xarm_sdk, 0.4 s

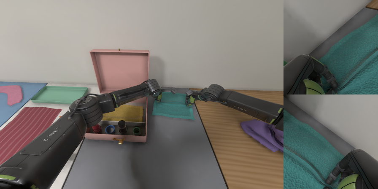R 546 -325 15, 1 10 -100, 100 -6 0, 0, tips 14 34 123, 17 51 122, 7 43 68, -10 40 61, -21 40 55. L 578 -144 15, -4 -10 -99, -96 29 1, 0, tips 14 -42 121, 22 -53 122, 6 -43 68, -10 -40 60, -21 -40 55. Base. Head -3 44. Camera 103 -7 545, 71 -4 -70, -5 -100 0
right.set_servo_cartesian([545.7, -325.3, 15.0, 179.9, -5.7, 86.7])
right.set_gripper_position(0)
right.move_thumb(14.5, 34.3, 122.6)
right.move_index(17.1, 51.2, 121.8)
right.move_middle(6.6, 43.5, 68.4)
right.move_ring(-9.6, 40.2, 60.8)
right.move_little(-20.9, 40.0, 55.1)
left.set_servo_cartesian([577.7, -144.2, 15.1, 179.2, -6.1, -107.0])
left.set_gripper_position(0)
left.move_thumb(14.1, -42.0, 120.7)
left.move_index(22.1, -53.1, 122.5)
left.move_middle(6.3, -43.4, 67.8)
left.move_ring(-9.9, -39.9, 60.4)
left.move_little(-21.2, -39.7, 54.8)
base.move(0.0, 0.0, 0.0)
head.move(-3.1, 44.3)

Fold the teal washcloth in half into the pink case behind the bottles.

right.set_servo_cartesian([546.4, -326.7, 24.8, 179.9, -5.5, 86.6])
right.move_thumb(18.4, 59.5, 112.7)
right.move_index(21.1, 33.2, 113.2)
right.move_middle(6.6, 43.6, 63.6)
right.move_ring(-9.6, 41.1, 57.2)
right.move_little(-21.1, 40.7, 52.6)
left.set_servo_cartesian([579.3, -142.8, 24.8, 179.0, -6.1, -107.0])
left.move_thumb(18.0, -60.2, 113.6)
left.move_index(20.1, -36.1, 114.5)
left.move_middle(6.3, -43.5, 63.8)
left.move_ring(-9.9, -40.9, 57.4)
left.move_little(-21.4, -41.2, 51.4)
